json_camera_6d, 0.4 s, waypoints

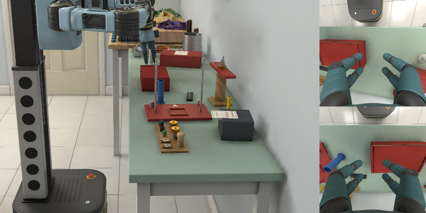R -44 -212 1968, 12 92 37, -8 -36 93, 43, tips 18 -30 131, 19 30 131, -19 30 131, -19 -30 131. L -69 -305 2224, -1 98 19, -8 -19 98, 44, tips 19 30 131, 19 -30 132, -19 -30 131, -19 30 131. Base. Camera 644, 2 -94 -35
{"right": {"position": [-0.044, -0.212, 1.968], "rotation": [-0.990, 0.141, -0.030, -0.079, -0.361, 0.929], "gripper": 0.043, "thumb": [0.018, -0.030, 0.131], "index": [0.019, 0.030, 0.131], "middle": [-0.019, 0.030, 0.131], "ring": [-0.019, -0.030, 0.131]}, "left": {"position": [-0.069, -0.305, 2.224], "rotation": [-0.997, 0.009, -0.076, -0.076, -0.185, 0.980], "gripper": 0.044, "thumb": [0.019, 0.030, 0.131], "index": [0.019, -0.030, 0.132], "middle": [-0.019, -0.030, 0.131], "ring": [-0.019, 0.030, 0.131]}, "base": [0.000, 0.000, 0.000]}

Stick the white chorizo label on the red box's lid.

{"right": {"position": [-0.043, -0.209, 1.940], "rotation": [-0.990, 0.135, -0.031, -0.078, -0.352, 0.933], "gripper": 0.043, "thumb": [0.018, -0.029, 0.132], "index": [0.019, 0.030, 0.130], "middle": [-0.019, 0.030, 0.132], "ring": [-0.019, -0.030, 0.131]}, "left": {"position": [-0.068, -0.305, 2.225], "rotation": [-0.997, 0.006, -0.078, -0.078, -0.186, 0.979], "gripper": 0.044, "thumb": [0.019, 0.031, 0.131], "index": [0.019, -0.029, 0.131], "middle": [-0.019, -0.030, 0.131], "ring": [-0.019, 0.030, 0.131]}, "base": [0.000, 0.000, 0.000]}
